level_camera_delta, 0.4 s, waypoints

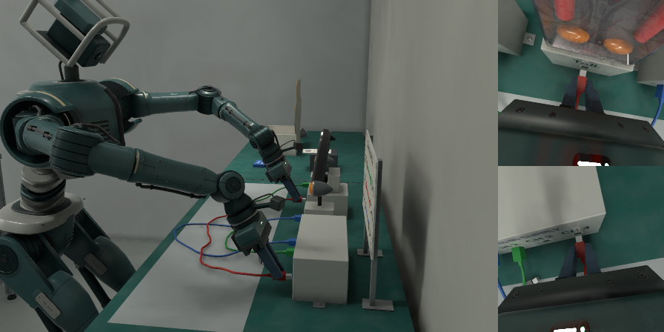R 55 473 1001, 50 86 -9, -17 0 -99, 16. L 142 472 1529, 50 86 -8, -16 0 -99, 16. Base. Camera 519, 0 24 97, 100 1 0

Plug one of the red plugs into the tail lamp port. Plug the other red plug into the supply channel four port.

R511500498500500500484 L510501498500500500484 B500500500
